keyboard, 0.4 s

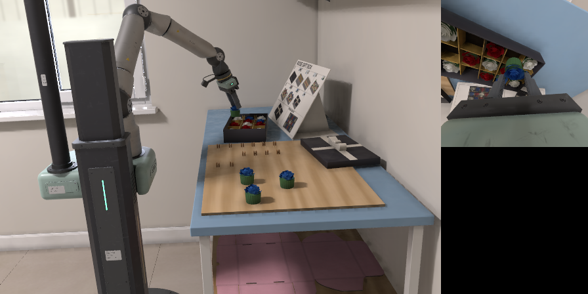R 45 361 1806, 33 93 13, -37 0 93, 42. Camera 475, -2 29 96, 100 6 0

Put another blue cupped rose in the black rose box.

> d1 f18 w1 x2
